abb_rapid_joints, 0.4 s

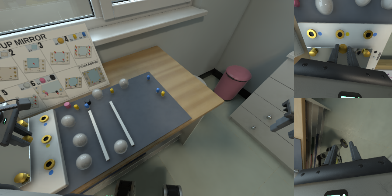R joints 98 94 -104 126 85 -85 55, 300 -384 155, 0 0 -100, -38 -92 0, 36. L joints 97 110 -115 132 -104 77 138, 233 410 105, 1 0 -100, -92 -40 0, 24. Torso joints 403. Base. Head 5 52. Camera 115 6 509, 61 5 -79, 8 -100 0
T_ROB_R: MoveAbsJ [97.7,94.4,-104.5,126.4,85.4,-84.8,54.6], vmax, fine, tool0;
T_ROB_R: g_MoveTo 35.8;
T_ROB_L: MoveAbsJ [96.5,109.7,-114.8,132.1,-104.4,77.4,137.7], vmax, fine, tool0;
T_ROB_L: g_MoveTo 24.1;
Set_torso [403.1];
Set_base [0.0,0.0,0.0];
Set_head [4.5,52.0];

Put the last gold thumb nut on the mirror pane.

T_ROB_R: MoveAbsJ [97.6,94.4,-104.5,126.4,85.3,-84.7,54.6], vmax, fine, tool0;
T_ROB_L: MoveAbsJ [94.3,131.6,-111.4,131.3,-104.6,78.4,143.1], vmax, fine, tool0;
T_ROB_L: g_MoveTo 0.3;
